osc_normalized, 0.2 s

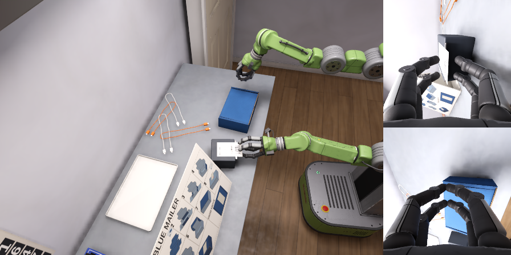R 719 -271 165, 37 -9 -93, -90 23 -38, 0, tips 18 -8 146, 18 5 146, -18 6 146, -18 -6 146. L 706 128 77, 96 6 -26, -26 -2 -97, 28, tips 19 22 147, 18 -22 147, -18 -22 147, -18 22 146. Base. Camera 772 744 1036, 15 -59 -79, -99 -13 -9

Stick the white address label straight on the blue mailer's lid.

[0.000, 0.000, 0.000, 0.000, 0.000, 0.000, 0.99, 0.000, 0.000, 0.000, 0.000, 0.000, 0.000, 0.000, 0.000, 0.000, 0.000, 0.000, 0.000, 0.014, 0.003, -0.002, 0.000, 0.000, 0.000, 0.56, 0.000, 0.000, 0.000, 0.000, 0.000, 0.000, 0.000, 0.000, 0.000, 0.000, 0.000, 0.000, 0.000, 0.000, 0.000]
